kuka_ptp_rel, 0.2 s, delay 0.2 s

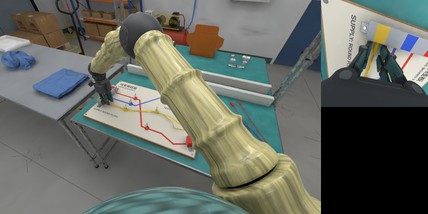R joints 114 -20 24 61 -16 -52 160, 855 218 37, 1 2 -100, 84 -54 0, 24. Torso joints 628. Camera 130 -13 660, 69 -11 -71, -16 -99 0

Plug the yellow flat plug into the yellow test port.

PTP_REL {A1 1.52, A2 0.20, A3 0.33, A4 1.04, A5 0.26, A6 -0.14, A7 -0.46}
GRIP(35.6)
